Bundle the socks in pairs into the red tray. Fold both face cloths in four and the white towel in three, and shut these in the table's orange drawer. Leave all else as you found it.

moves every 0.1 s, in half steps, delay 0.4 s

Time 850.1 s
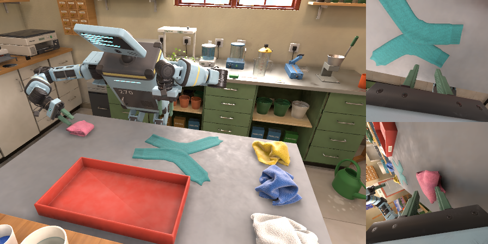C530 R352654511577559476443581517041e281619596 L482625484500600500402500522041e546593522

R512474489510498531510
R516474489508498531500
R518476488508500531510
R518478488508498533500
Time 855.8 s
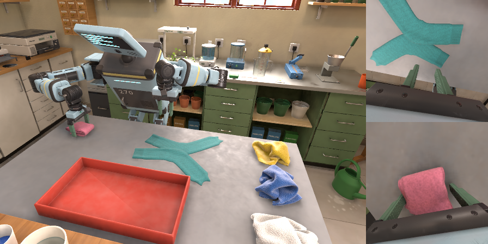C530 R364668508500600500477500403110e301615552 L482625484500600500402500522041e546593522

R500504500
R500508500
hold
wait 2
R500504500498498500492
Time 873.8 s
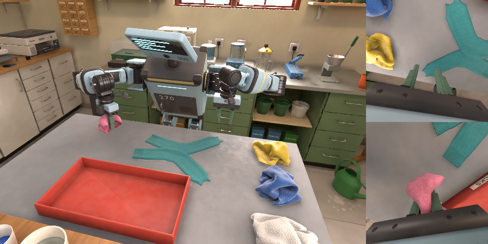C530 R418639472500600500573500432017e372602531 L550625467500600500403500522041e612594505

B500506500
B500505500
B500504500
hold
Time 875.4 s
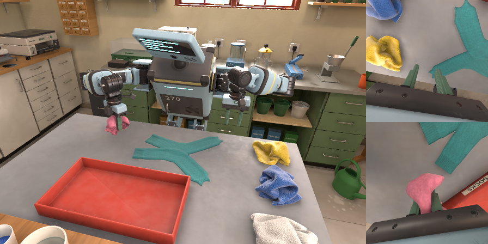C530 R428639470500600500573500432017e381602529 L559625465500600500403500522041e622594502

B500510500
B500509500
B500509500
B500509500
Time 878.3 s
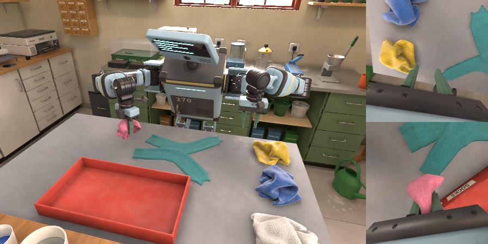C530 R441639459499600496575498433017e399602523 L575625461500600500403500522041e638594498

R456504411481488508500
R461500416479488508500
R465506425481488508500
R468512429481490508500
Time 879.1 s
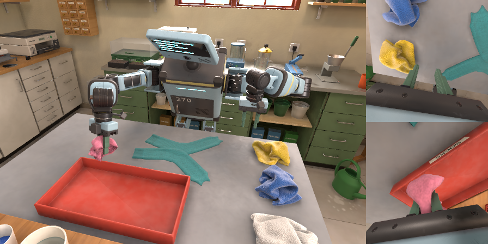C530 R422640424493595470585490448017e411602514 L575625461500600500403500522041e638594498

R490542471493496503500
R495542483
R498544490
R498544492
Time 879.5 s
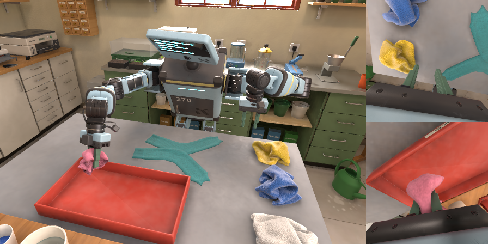C530 R416646410490590457589488455017e416607510 L575625461500600500403500522041e638594498

R501544494
R501540496
R499534496
R500520498
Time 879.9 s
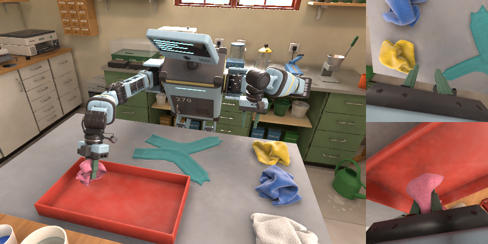C530 R415655406490588455589488457017e420612508 L575625461500600500403500522041e638594498

hold
hold
hold
hold
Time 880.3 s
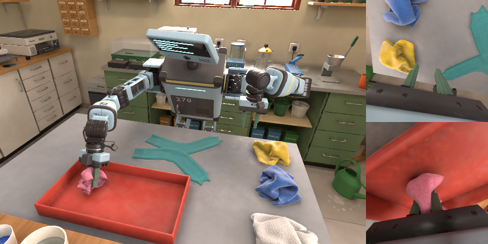C530 R414664405490588454589488457017e422616507 L575625461500600500403500522041e638594498

hold
R500502500500500500504
hold
R500502500500500500510
R500500500500500500508
R500500500500500500512
hold
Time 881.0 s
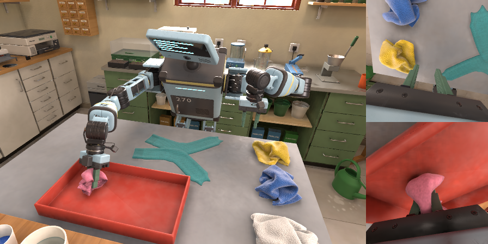C530 R414665405490588454589488456017e422616507 L575625461500600500403500522041e638594498

hold
hold
R500500500500500500515
hold
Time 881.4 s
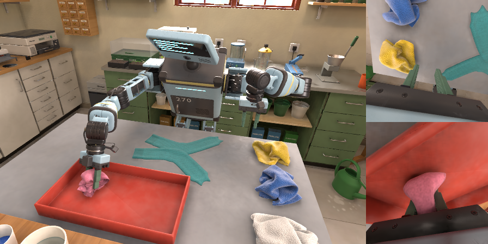C530 R415665405490588455589488456037e422616507 L575625461500600500403500522041e638594498

hold
hold
R500500500500500500516
hold
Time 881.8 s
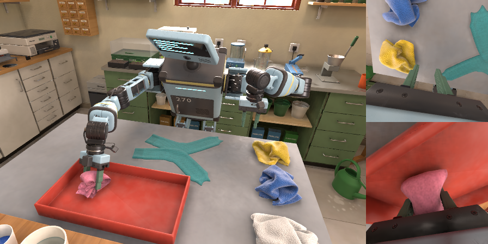C530 R414665405490588455589488456055e422616507 L575625461500600500403500522041e638594498

hold
hold
hold
hold
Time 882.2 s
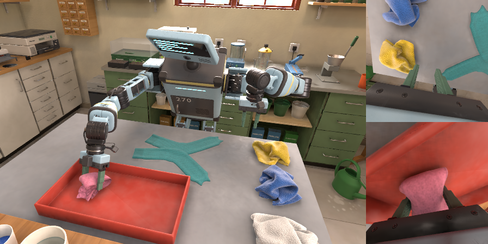C530 R414665405490588455589488456071e422616507 L575625461500600500403500522041e638594498

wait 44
R500498500498500500517
hold
R498498500500500500525
R500498500
R502492502
R503484506502500498500e493484503
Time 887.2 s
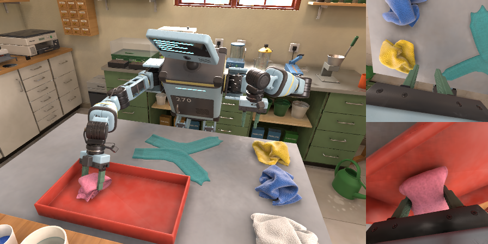C530 R415665405489588454589488456075e421616507 L575625461500600500403500522041e638594498

R502472512504502497500
R504450520506506497500
R507436527507508495500
R507430527507510495500
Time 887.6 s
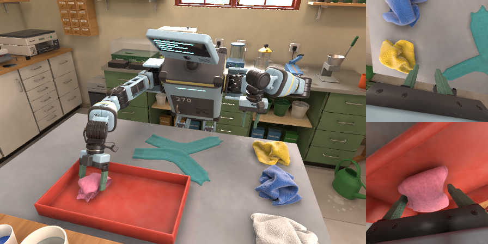C530 R415663405490588454589488457100e421615508 L575625461500600500403500522041e638594498

R509444525505508495500
R505468515
R499490504502502498500
R500500500
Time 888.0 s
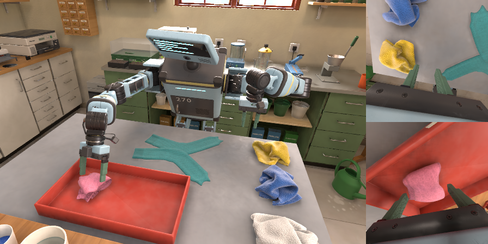C530 R416652410491590458587487452100e417608509 L575625461500600500403500522041e638594498

hold
hold
hold
hold
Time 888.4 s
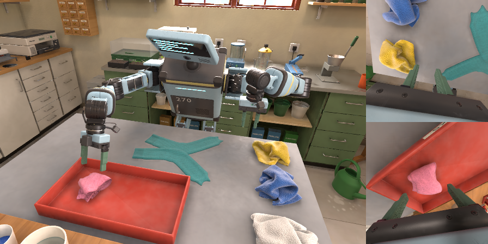C530 R416646412491591460585486449100e416606510 L575625461500600500403500522041e638594498

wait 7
R509496515504508497496 L477504486500492500500
R520492531507518493489 L452510473500484500497
R524488540508524488500 L434514464500480500500
R525488544510526488493 L431514460500480500500
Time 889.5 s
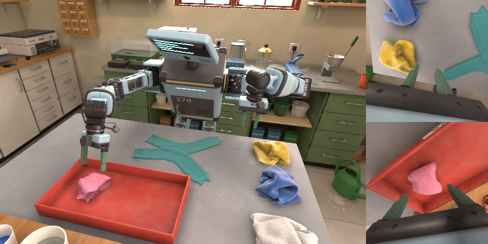C530 R416646412491591460585486449100e416606510 L575625461500600500403500522041e638594498

R529488547510526488500e479488516 L429514457498478500500
R532488549512528488493 L424516456498476500500
R532488549512528488500 L425516458498476500500e427490461
R532492549512528488493 L425518458500476500500e428490467
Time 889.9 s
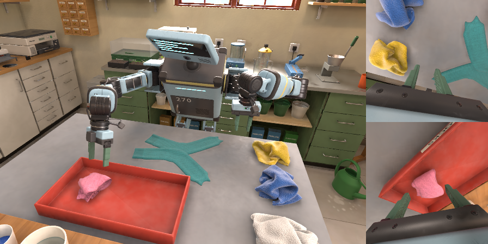C530 R421645419492593465576483437083e413606512 L565627455500600501401500511038e632592492

R531494547512528489500 L429518459498476500500
R531498543513528491492 L429520461498476500497
R533502543513530491500 L429522461498474500500
R533508545515530491492 L425524461500472500500
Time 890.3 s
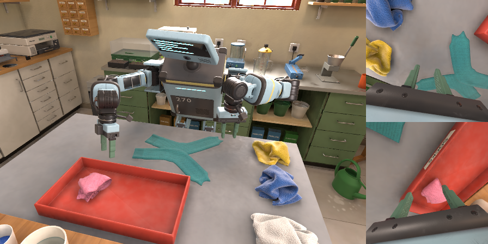C530 R428642429494596474560483422069e409604515 L549630445500600500400500494038e617591482

R533512545515532491500 L423528462500472500500
R533514543515532493493 L425530461498472500500
R532516541515530493500 L430532465498472500500
R532518537513528493496e498506500 L435532468498474500500
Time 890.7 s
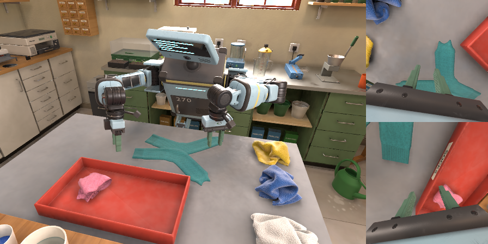C530 R434642438496599484540487409053e407604516 L533635437500600500403500475035e601590476

R526520532509526496500e500504498 L446534474498480500500
R521522526508522498500 L459534479498486500500
R516526517506516499500 L473536485498492500500
R509534513502512500500 L484540491
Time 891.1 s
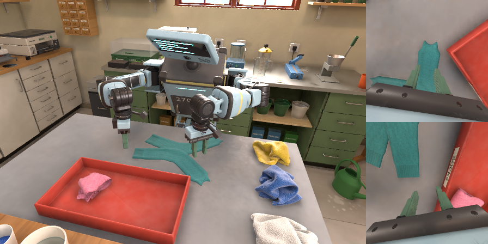C530 R442645447499600495518495402041e407606516 L518641429500600501411501455035e582593473

R505540507500508498500 L491544494
R503546507500506498500 L495546495
R503546504500506500500 L495544497
R503538504500506500500 L495536497
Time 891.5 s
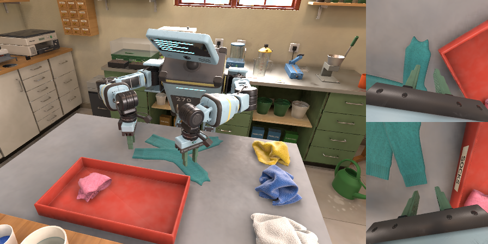C530 R446650452499600500503500400041e406608517 L510649425500600500415500447035e570598472

R502522502 L498522498
hold
hold
hold
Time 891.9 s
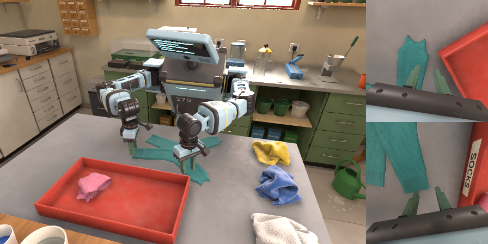C530 R446660454500600500498500400041e405613518 L508658424500600500415500447035e568603472

R507510503 L509510502
R511520504 L515520503
R513526504 L517526503
R509524502 L511524502
R504524501e502504498 L504522501
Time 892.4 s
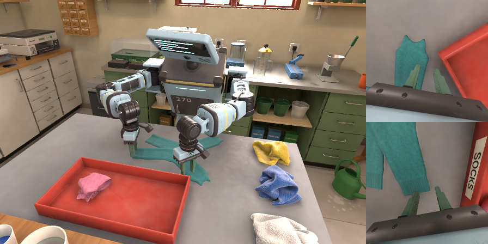C530 R447661454500600500497500400041e404614518 L508660424500600500415500447035e568604472

R500520500 L500518502e502504500
R500512500 L500512500e498496500
R500506500
hold
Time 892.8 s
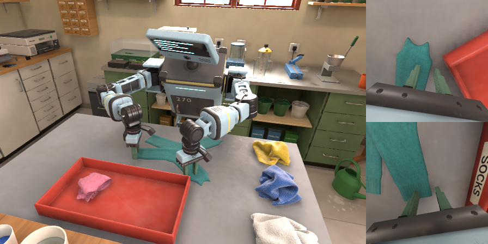C530 R449666455500600500497500400041e405617518 L511665424500600500415500447035e572606471

hold
R500506498500500500491 L498510500500500502492
hold
hold
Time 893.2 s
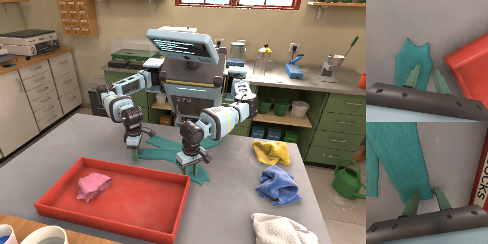C530 R449668455500600499497499400040e405617518 L511666424500600500415500447035e572606471

L498510500500500500500
hold
R500506498500500500500 L498510498500500500497
L498510498500500502496
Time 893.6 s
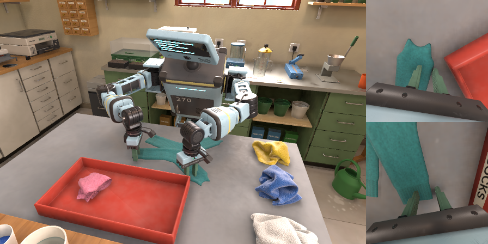C530 R449668455500600500497500400040e405617518 L511666424500600500415500447028e572606471

R500506498500500500497 L496510499500500502500
R500506498500500500490 L496510499500500502503
hold
R499506496500500500509
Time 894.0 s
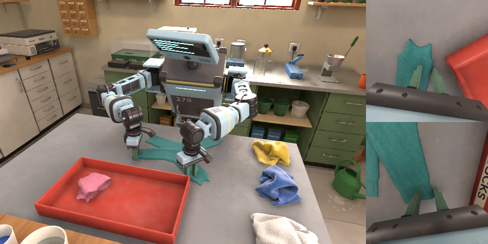C530 R449668455500600500497500400032e405617518 L511666424501600500415501447024e572606471

hold
hold
hold
R500506500500500500489 L498510500500500500490
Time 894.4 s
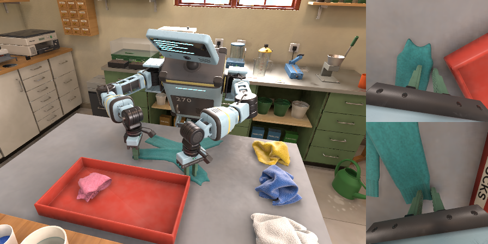C530 R449668455500600500497500400023e405617518 L511666424500600500415500447027e572606471

hold
hold
R500506498498500500497 L496508499500500502497
hold
hold
